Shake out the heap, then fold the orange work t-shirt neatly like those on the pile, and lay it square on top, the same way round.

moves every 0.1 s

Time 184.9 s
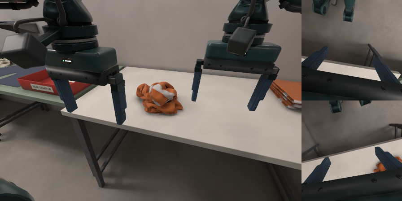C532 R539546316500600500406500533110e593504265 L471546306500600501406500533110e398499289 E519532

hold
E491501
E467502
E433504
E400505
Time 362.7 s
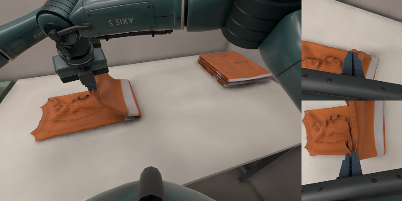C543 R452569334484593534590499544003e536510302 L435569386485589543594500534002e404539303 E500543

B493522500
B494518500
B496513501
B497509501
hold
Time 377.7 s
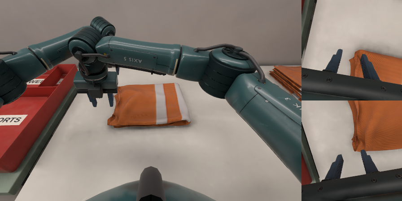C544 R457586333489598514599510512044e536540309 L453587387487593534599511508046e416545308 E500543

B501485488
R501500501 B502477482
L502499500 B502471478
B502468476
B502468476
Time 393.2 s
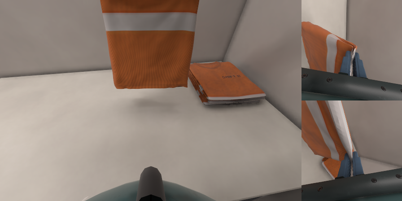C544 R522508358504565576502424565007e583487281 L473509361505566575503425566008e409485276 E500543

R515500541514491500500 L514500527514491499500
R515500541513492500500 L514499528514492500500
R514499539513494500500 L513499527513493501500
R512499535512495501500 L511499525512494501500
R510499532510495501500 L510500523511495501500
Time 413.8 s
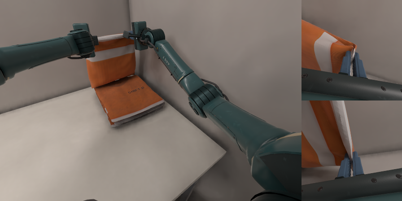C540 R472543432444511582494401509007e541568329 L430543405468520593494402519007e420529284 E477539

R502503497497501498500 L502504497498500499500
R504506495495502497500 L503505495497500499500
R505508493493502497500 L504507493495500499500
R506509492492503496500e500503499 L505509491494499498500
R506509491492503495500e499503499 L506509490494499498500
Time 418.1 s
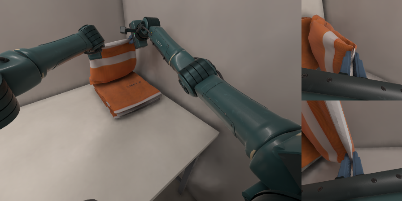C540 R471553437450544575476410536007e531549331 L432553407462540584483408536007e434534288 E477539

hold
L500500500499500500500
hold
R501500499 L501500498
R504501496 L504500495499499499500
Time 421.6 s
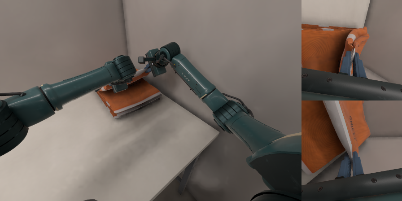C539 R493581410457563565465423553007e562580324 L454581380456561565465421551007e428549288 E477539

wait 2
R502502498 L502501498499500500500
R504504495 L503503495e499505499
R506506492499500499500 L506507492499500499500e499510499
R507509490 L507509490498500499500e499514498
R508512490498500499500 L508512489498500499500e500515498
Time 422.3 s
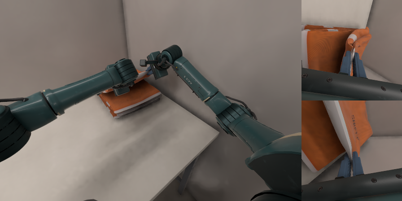C539 R495584407458564564465423553007e565582322 L456584377456563564465422552007e428553288 E477539

R509514489498500499500 L508514488498500499500e500515498
R508514490498499499500 L508515489498500498500e501516498
R507517490 L507516490497499498500e504517498
R507518492499499499500 L507517491e503516497
R506518492499499499500 L507518492498500499500e503515497
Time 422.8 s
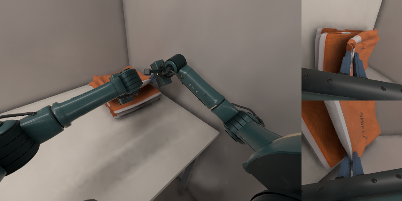C540 R499591402458566562463425555007e571586318 L460591372457566562463425554007e429562286 E477539

R505519494498499499500 L505519494498500499500e503514497
R504519495 L504519495498500498500e503515496
R503518497498500499500 L502518497498500498500e502513496
R502516498498500498500 L501516498e502511497
R501513499 L501513499498500499500
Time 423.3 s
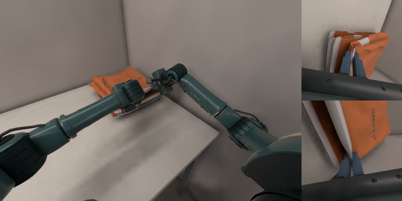C539 R501602399458568560461427556007e573589315 L462602369459568560461427556007e430569284 E477539

R500510499499500499500 L501510499
R500506499 L500506499
hold
hold
hold
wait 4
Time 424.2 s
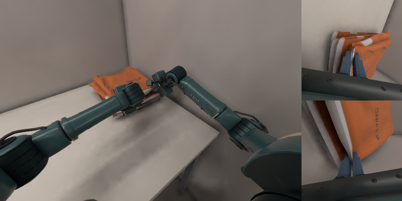C539 R501604399459568560461427556007e573590314 L462603369459569560461427556008e431570284 E477539

Re493506498
Re486513495
Re482515494
Re484513495
hold
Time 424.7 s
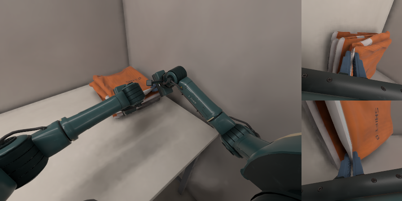C539 R501603399459568560461427556007e568595312 L462603369459569560461427556008e431570284 E477539

hold
hold
R499500500 L499500500
R499497500499500499515 L499496500498500499514
R500497500
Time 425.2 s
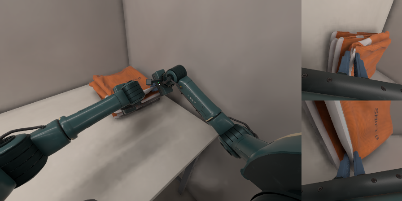C539 R501603399459569560461428557015e567595312 L462602369459569559461428557016e430569284 E477539

R500498500499500500500
L500499500500500500500
hold
R501500499 L501500499
R502500498 L501500498
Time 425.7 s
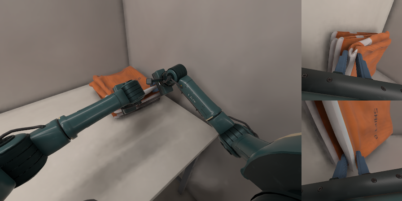C539 R502602399459569559461428557022e567595312 L462602368459570559461428557022e430569284 E477539

R503499496499500499500 L502499497
R504498494 L504498495499500500500
R504496493499501499500 L505496494499501499500
R505495492498501499500 L506494492
R506492491498501499500 L505492491499501499500
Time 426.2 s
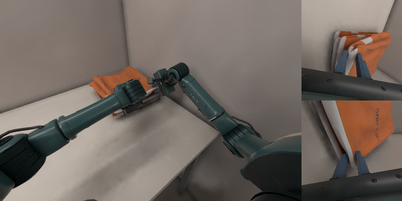C539 R504600395461571558460430559022e569594312 L464600365460571559461429559022e430569284 E477539

R506489490498501499508 L507490490499501499508
R506487488497502498500 L506487488499503499500
R506484488497503498518e499496503 L504485486499505500518
R504480487496504498500e495494506 L499481482498506500500
R502476487495505497515e493491510 L495479478498508499515
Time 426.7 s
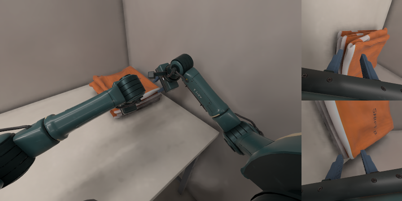C539 R507592389466576556461435565048e570592313 L466592357466572560465431563047e425568284 E477539

R501476489496505497500e493488512 L490479477499509499500
R501479491496505497509e497484512 L487482477499509500509
R501481493496504498500e502480513 L485484476499509500500
R501483495496503498507e505479512 L483485475499509499508
R501485495497503498500e505480511 L479487474498509499500
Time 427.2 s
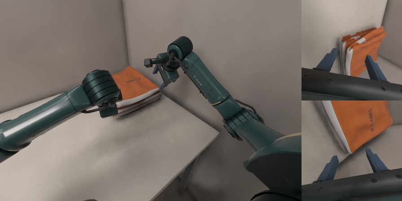C539 R507581385474581552464441572068e570584320 L458582344478573564475432569069e409567278 E477539

R501485496497503499506e504480510 L477488474498509500505
R500487496497502499500e502483508 L477490475498509500500
R501490497497502499504e501486506 L479492477499507499504
R500493498498502499500e501489505 L481495481499506499500
R500495500498502499500e501491504 L483496484499505500500
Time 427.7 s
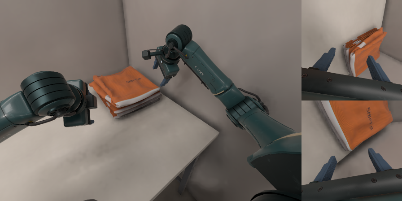C539 R507576383478584550466445577078e571575324 L447578332487575565485434573078e393567267 E477539

R500497500e502492503 L487497488499504500500
R501497500e503493502 L491498491
Re502496501 L495500495500501500500
R500500500500500500500 L498500499500501500503
hold
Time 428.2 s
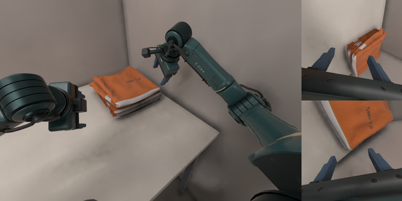C539 R507575383479584549466446577078e572573325 L444577329490575565488434574081e388567262 E477539

hold
L500500500
hold
hold
hold
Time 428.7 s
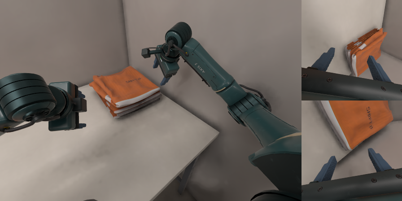C539 R507575383479584549466446577078e572573325 L444577329490575565488434574081e388567262 E477539

hold
hold
hold
hold
hold
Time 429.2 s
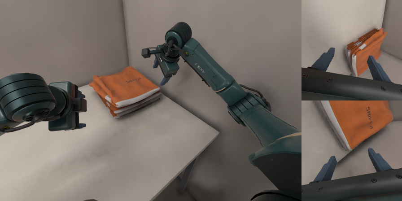C539 R507575383478584549466446577078e572573325 L444577329490575565488434574081e388567262 E477539

done
